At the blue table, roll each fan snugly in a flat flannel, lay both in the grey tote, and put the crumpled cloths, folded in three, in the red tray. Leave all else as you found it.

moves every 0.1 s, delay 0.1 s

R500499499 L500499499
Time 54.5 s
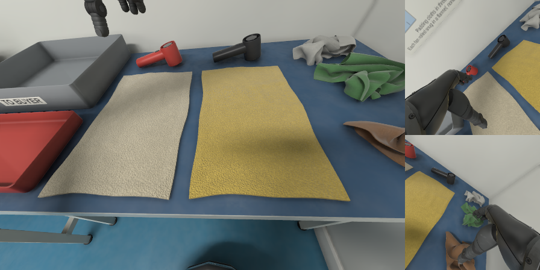C552 R574511294500600500515500599096t515488623i521606624m504606625r487607622l472604602e619510230 L468513324500600500485500401096t515512623i521394624m504394625r487393622l472396602e402506273 E510524

E501490
E503466
E507432
E510399
E512376
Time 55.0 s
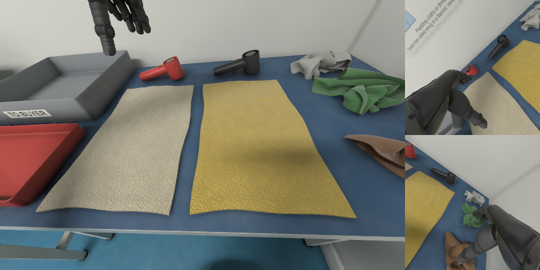C545 R575513292500600500516500599096t515488623i521606624m504606625r487607622l472604602e619512227 L469515323500600500484500401096t515512623i521394624m504394625r487393622l472396602e403508273 E511518

E513368
E512376
E510400
E506436
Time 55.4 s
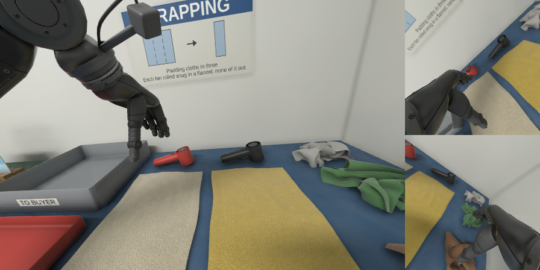C515 R576524285500600500521500598096t515488623i521606624m504606625r487607622l472604602e618523219 L472526321500600500480500402096t515512623i521394624m504394625r487393622l472396602e404519274 E514488

hold
hold
L499499499
hold
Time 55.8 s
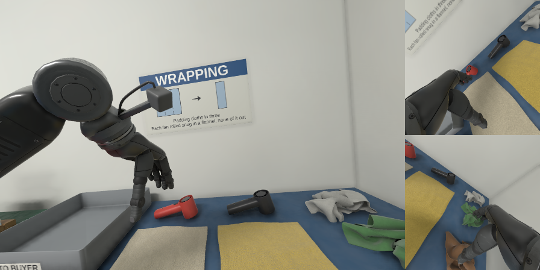C502 R577529284500600500522500597096t515488623i521606624m504606625r487607622l472604602e617528217 L473531322500600500478500402096t515512623i521394624m504394625r487393622l472396602e404524276 E515475

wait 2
E501501
E515516
E541544
E574579
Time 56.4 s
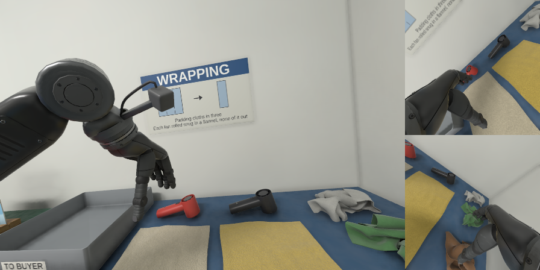C504 R578529282500600500525500597096t515488623i521606624m504606625r487607622l472604602e617527214 L475531322500600500476500403096t515512623i521394624m504394625r487393622l472396602e405524278 E517477

E601608
E615623
E612620
E592599
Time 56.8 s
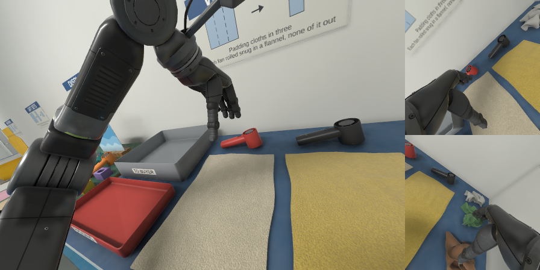C523 R594521250500600500559500581096t515488623i521606624m504606625r487607622l472604602e605520172 L513523325500600500442500419096t515512623i521394624m504394625r487393622l472396602e432517310 E540501

E559564
hold
hold
hold
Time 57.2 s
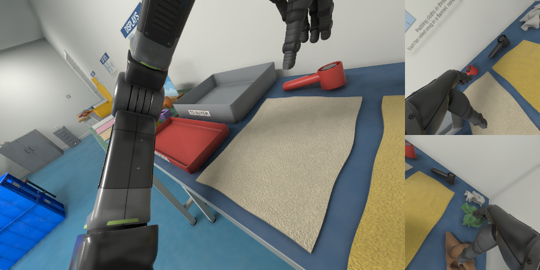C532 R599518227500600500577500563096t515488623i521606624m504606625r487607622l472604602e589516149 L540520320500600500423500437096t515512623i521394624m504394625r487393622l472396602e457513327 E555517

hold
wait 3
E489501
E467502
E437503
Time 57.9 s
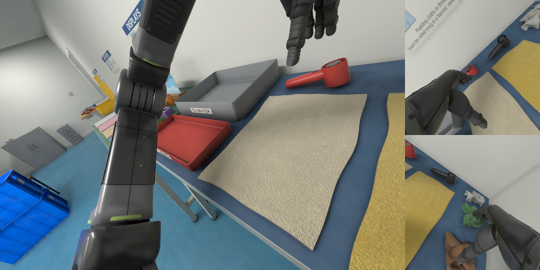C532 R599518227500600500577500563096t515488623i521606624m504606625r487607622l472604602e589516149 L540520320500600500423500437096t515512623i521394624m504394625r487393622l472396602e457513327 E555518

E406504
E379505
E356506
E340507
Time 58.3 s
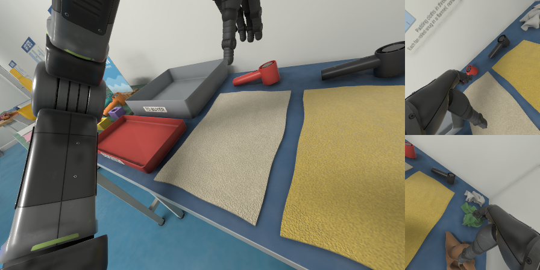C540 R594515259500600500553500585096t515488623i521606624m504606625r487607622l472604602e611513182 L509517328500600500447500415096t515512623i521394624m504394625r487393622l472396602e428510308 E536519

E333507
E334507
E343506
E360506
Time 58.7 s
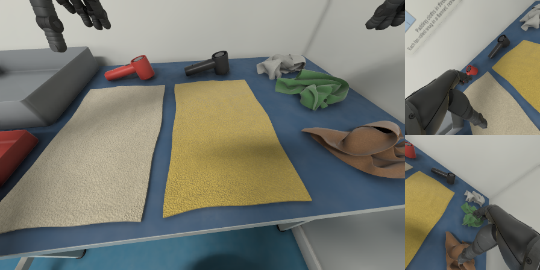C548 R558512307500600500494500600096t515488623i521606624m504606625r487607622l472604602e616511254 L448514314500600500506500400096t515512623i521394624m504394625r487393622l472396602e394507251 E496520

E384505
E413504
E446502
hold
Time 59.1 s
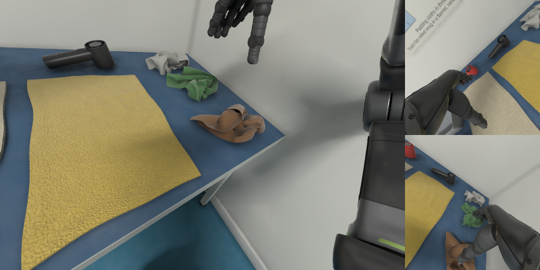C543 R514513324500600500448500586096t515488623i521606624m504606625r487607622l472604602e589512304 L413515279500600500552500415096t515512623i521394624m504394625r487393622l472396602e395508198 E466522

hold
hold
hold
hold
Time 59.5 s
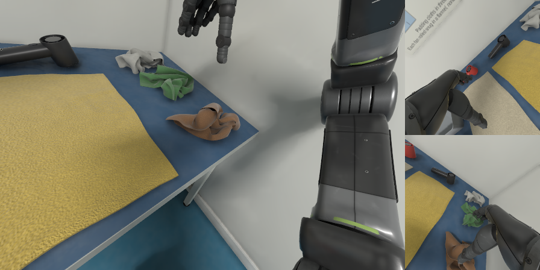C541 R505514325500600500441500580096t515488623i521606624m504606625r487607622l472604602e582512312 L409515271500600500560500420096t515512623i521394624m504394625r487393622l472396602e398509188 E460522

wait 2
E513500
E540498
E575496
E604495
E618494
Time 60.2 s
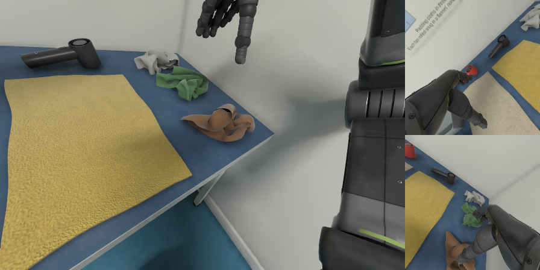C544 R517513324500600500451500587096t515488623i521606624m504606625r487607622l472604602e592512301 L415515282500600500549500413096t515512623i521394624m504394625r487393622l472396602e394508201 E467522

E614494
E591495
E557497
hold
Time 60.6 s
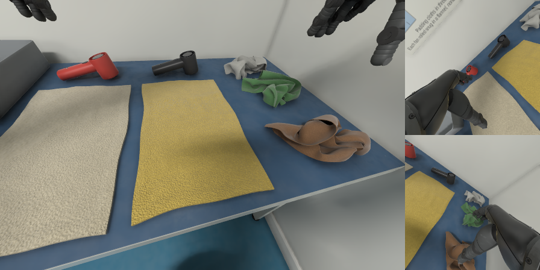C548 R556512308500600500491500600096t515488623i521606624m504606625r487607622l472604602e615511257 L445514312500600500509500400096t515512623i521394624m504394625r487393622l472396602e394507247 E494520

hold
hold
hold
hold
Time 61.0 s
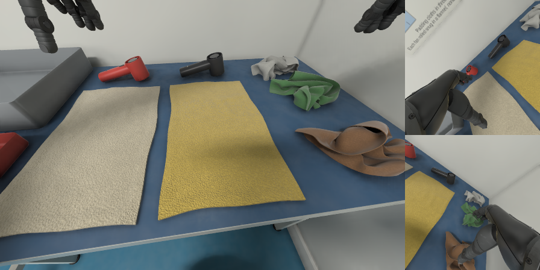C548 R563512303500600500500500600096t515488623i521606624m504606625r487607622l472604602e617511247 L453514317500600500500500400096t515512623i521394624m504394625r487393622l472396602e396507256 E500520

hold
B500501502
B500506513
B499514529
R496498499 B498521543
B498521543
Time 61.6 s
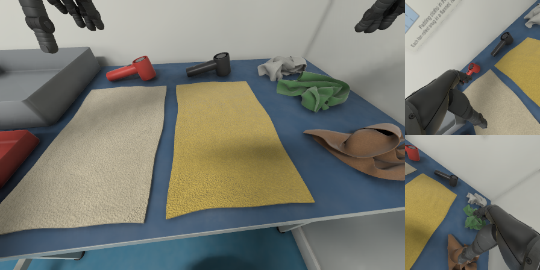C548 R563512303499600500500500600096t515488623i521606624m504606625r487607622l472604602e616511247 L453514317499600500500500400096t515512623i521394624m504394625r487393622l472396602e395507256 E500520

B499515531
hold
hold
hold
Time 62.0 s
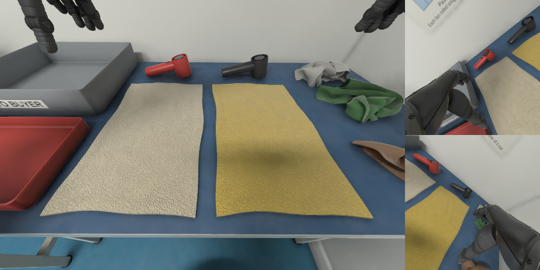C548 R563512303501600500500500600096t515488623i521606624m504606625r487607622l472604602e619511247 L453514317501600500500500400096t515512623i521394624m504394625r487393622l472396602e397507257 E500520

hold
hold
hold
hold
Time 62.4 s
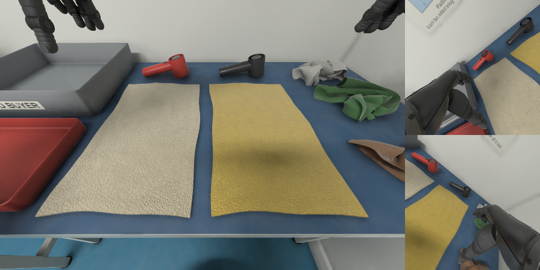C548 R563512303500600500500500600096t515488623i521606624m504606625r487607622l472604602e617511247 L453514317500600500500500400096t515512623i521394624m504394625r487393622l472396602e396507256 E500520

hold
hold
Li501500500r500505501
Lm501500500r500528499l501515506
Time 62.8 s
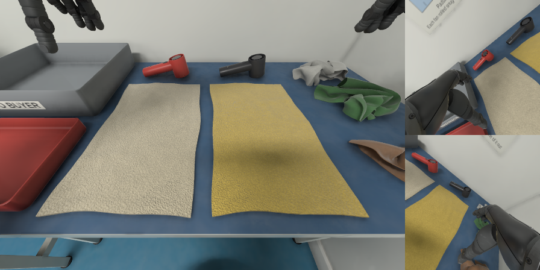C548 R563512303500600500500500600096t515488623i521606624m504606625r487607622l472604602e617511247 L453514317500600500500500400096t515512623i521394624m504394625r487393622l472396602e396507256 E500520

Li502500500m502500500r501560478l505546502
Lr502559452l507563477
Lr504534448l506547454
Ll503519458
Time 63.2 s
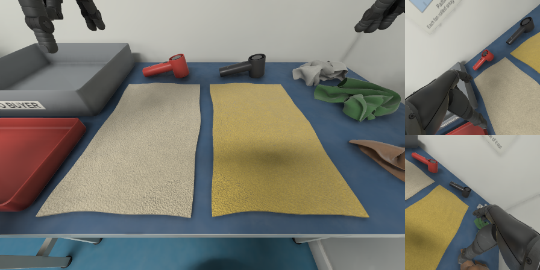C548 R563512303500600500500500600096t515488623i521606624m504606625r487607622l472604602e617511247 L453514317500600500500500400096t515512623i523395624m506394625r490458588l477454593e396507256 E500520

Ll500500480
Lr500499497l501500496
Ll501500498
Ri501500500r500495501 Lr500500499
Rm501500500r500472499l501485506 Ll500499497
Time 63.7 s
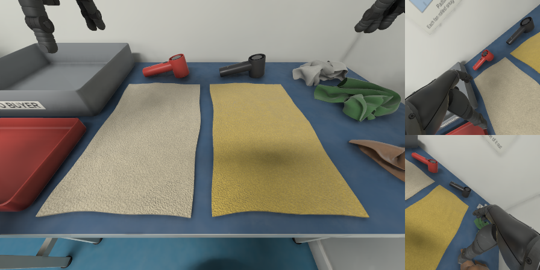C548 R563512303500600500500500600096t515488623i521606624m504606625r487607622l472604602e617511247 L453514317500600500500500400096t515512623i523394624m506394625r490459566l479462562e396507256 E500520

Ri502500500m502500500r501440477l505454502 Ll500499499
Rr502442452l507437477
Rr505467448l506453454
Rr503492468l504482458
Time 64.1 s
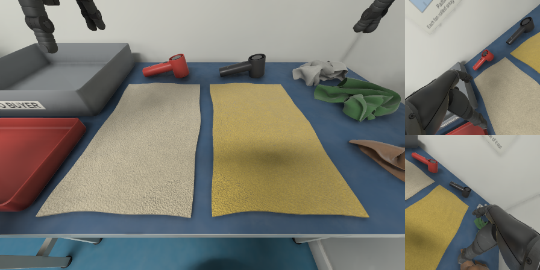C548 R563512303500600500500500600096t515488623i523605624m506606625r490542587l477546594e617511247 L453514317500600500500500400096t515512623i523394624m506394625r490460566l479461560e396507256 E500520

Rr500499492l500499479
Rr500500498l501500496
R498499503t500504501i501493501m500496500r499501498l501500497 L500499502t500496501i501507501m500504500
R495499513501500500500t500510501i501487501m500490500 L503499510501500500500t500490501i501513501m500510500
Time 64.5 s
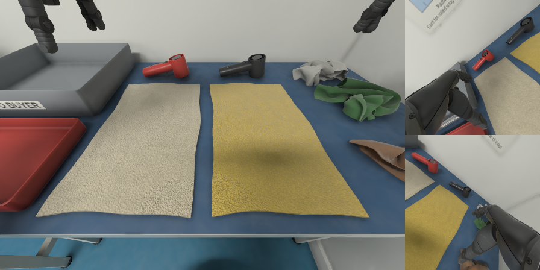C548 R563512303500600500500500600096t515488623i523605624m506606625r490540568l479538562e617511247 L453514317500600500500500400096t515512623i523395624m506394625r490460566l479461560e396507256 E500520

R491500526502500500500t500511501i500493501m500488500l500501498 L506500521502500500500t500489501i500507501m500512500
R487501541503500500500t500506500i500495500m500495500 L509501532503500500500t500494500i500505500m500505500
R484503550504499500500t500505500m500495500 L510502539504500500500t500495500m500505500
R483504553504499500500t500506501i500496500r500500499 L511502542504500500500t500493501i500505500r500500499l500500499
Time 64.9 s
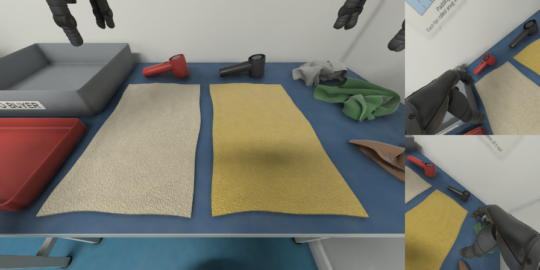C548 R559513315500600502500498600081t515499624i524594626m506596625r490541566l479539560e613510252 L456514326500600502500502400081t515501624i524406626m506405625r490460566l479461560e400507260 E500520

R483504551505499500500t500502500i500500499m500499500 L511503541504500500500t500498500i500500499m500501500r500499500e523501516
R484504548505500500500i500499500m500499500 L511504539504500500500i500500499m500501500r500500501e523501515
R484505547505500500500 L510504537505500500500i500499500r500500501e522502514
R485506546504500500500 L510505536505500500500
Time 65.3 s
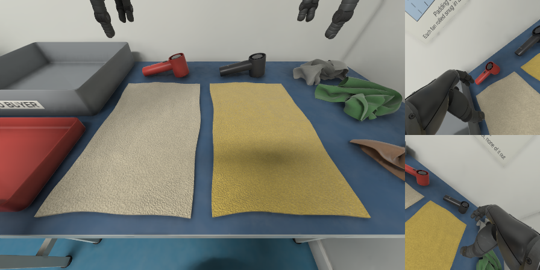C548 R553514335500600507499493600076t515502624i524592625m506593625r490541566l479539560e604510261 L460516342500600506500506400076t515498624i524408625m506407625r490460566l478461559e408507266 E500520

R486508544504500500500 L509507534504500500500
R487509542504500500500 L509508533504500500500
R487509539504500500500 L509508531504499500500
R488509536504499500500i500501500 L508509529504499500500
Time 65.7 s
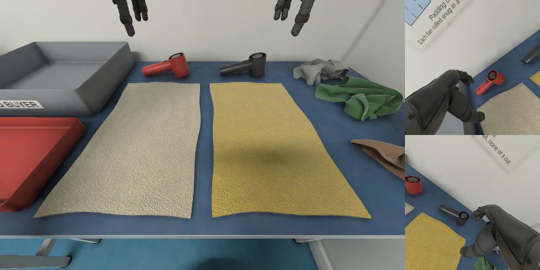C548 R547518352500599511498489599076t515501624i524592626m506593625r490541566l479539560e593510268 L463519356500599511500511401076t515499624i524407625m506408625r490460566l478461559e417509271 E500520

R489509533504499500500 L507509526503500500500
R490510532 L506510524503500500500
R490511529503500500500 L507510523
R491512526503500500500 L506511521503500500500
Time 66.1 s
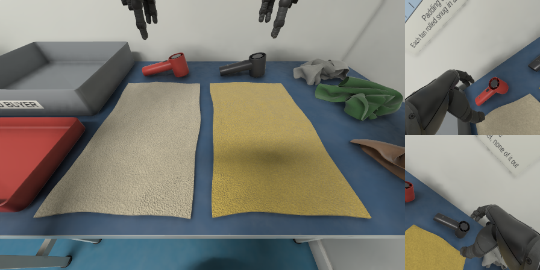C548 R543522366500599514498486599076t515501624i524593626m506593625r490541566l479539560e583512274 L466523366500599514501514401076t515499624i524407625m506408625r490460566l478461559e425511275 E500520

R493512522 L505511518
R494512519502500500500 L504511515
R495512516 L503511513
R496512513 L503512511501500500500
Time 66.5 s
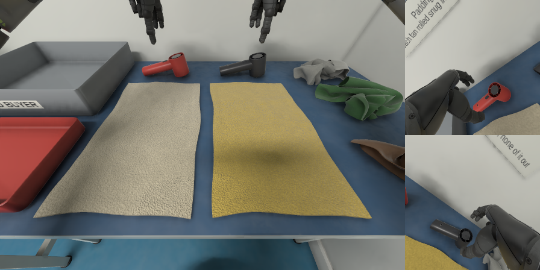C548 R540527374500599516497484599076t515501624i524593626m506593625r490541566l479539560e575515277 L468527374500599516500516401076t515499624i524407625m506408625r490460566l478461559e431514278 E500520

R497513510501500500500 L503512508
R497514507 L502513506501500500500e505508503
R499515505 L501513505e504507503
R499516503 L501515504e502507502
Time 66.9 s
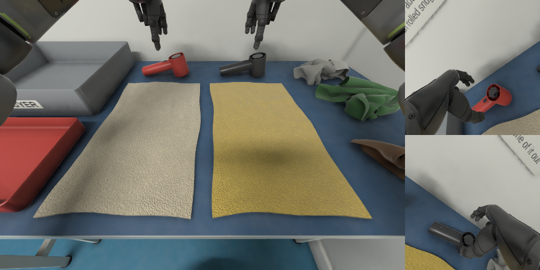C548 R539532379500599517497483599076t515501624i524593626m506593625r490541566l479539560e571517279 L469533377500599517500517401076t515499624i524407625m506408625r490460566l478461559e434517279 E500520

R500518503 L501518503e501511504
R499520503 L501520503
R499522503 L500522503
R499523502 L500523502
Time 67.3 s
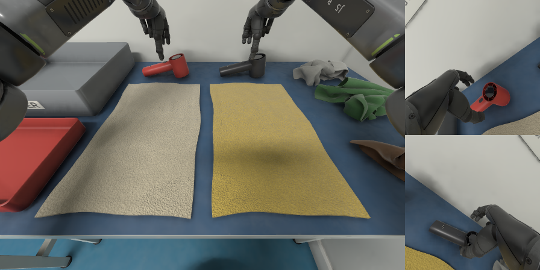C548 R539541381500599517497483599076t515501624i524593626m506593625r490541566l479539560e572521281 L469540380500599517500517401076t515499624i524407625m506408625r490460566l478461559e433520280 E500520

R499523501 L500524501
R499524500 L500524500
R500523500 L500523500
R500519499 L500519499
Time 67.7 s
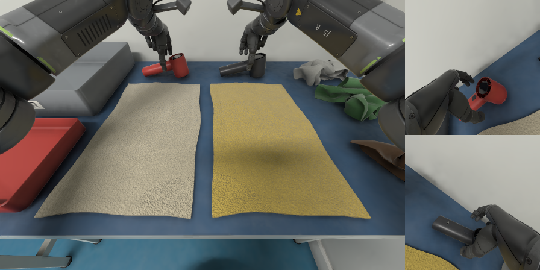C548 R539550382500599517498483598076t515501624i524593626m506593625r490541566l479539560e575526281 L470550381500599517500517401076t515499624i524407625m506408625r490460566l478461559e431525281 E500520

R500513499 L500513499
hold
hold
Rr500500501
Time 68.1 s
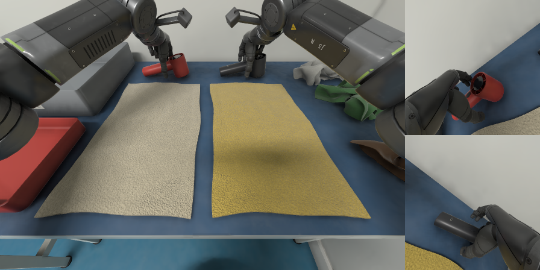C548 R539555382500598517497483598076t515501624i524593626m506593625r490541565l479539560e577529282 L470555381500598517500517402076t515499624i524407625m506408625r490460566l478461559e429528282 E500520

hold
Rr500499501
hold
Rr500499501
L500498498
Rr500500502 L500497497
hold
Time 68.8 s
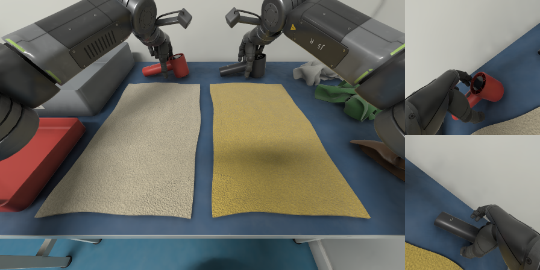C548 R539555382500599517497483598076t515501624i524593626m506593625r490540565l479539560e577529282 L470555381500599517500517401076t515499624i524407625m506408625r490460566l478461559e429528282 E500520

hold
L500499499
Rt500502500i500499500m501498500r500500501 Lt500498500i500502500m500502500
R499500498t500506500i500496500m501495500 Lt500494500i500505500m500505500
R498499498501500501500m500495500r500501500 L500499500i500505500
R497498498t500505500i500496500m500495500 Lt500495500i500505500m501505500
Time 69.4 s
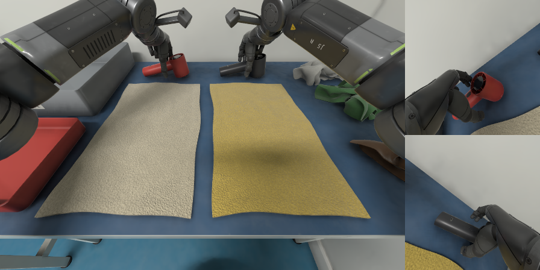C548 R538554382500599517497483598070t515505624i524590626m507589625r490540566l479539560e577529282 L470554381500599517500517401070t515495624i524411625m506411625r490460566l478461559e429528282 E500520

R498498498t500505500i500496500m500495500 Lt500495500i500505500m501505500
R498497498t500505500i500496500m500495500 Lt500495500i500505500m500505500
Rt500505500i500495500m500495500 Lt500495500i500505500m500505500
Rt500505500i500496500m500495500 Lt500495500i500505500m500505500
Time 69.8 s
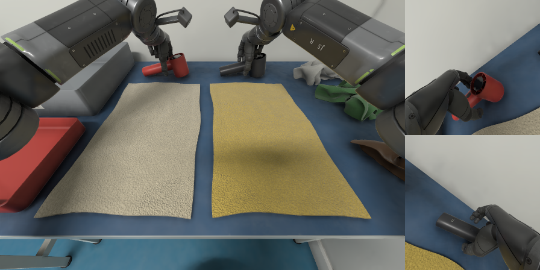C548 R538554382499598518498482598059t515510624i524585626m506583625r490541566l479539560e577529281 L470554381500599517500517401058t515490624i524417625m506417625r490460566l478461559e429528282 E500520

Ri500495500m500495500 Li500505500m500505500
Rt500504500i500495500m500495500 Lt499496500i500505500m500505500
Rt500504500i500495500m500495500 Lt499496500i500505500m500505500
Ri500495500m500495500 Lt500496500i500505500m500505500
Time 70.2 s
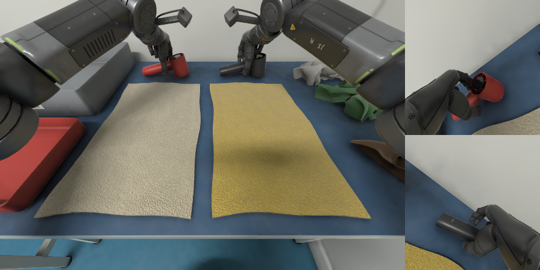C548 R537554382499598518498482598048t515515624i524579626m506577625r490541566l479539560e577529281 L470554381500599517500517401047t515485624i524423625m506423625r490460566l478461559e429528282 E500520

Rt500504500i500495500m500495500 Lt500496500i500505500m500505500
Rt500504500i500495500m500495500 Lt500496500i500505500m500505500
Rt500504500i500495500m500495500 Lt500496500i500505500m500505500
Rt500499500i500494500m500495500 Lt500496500i500505500m500505500
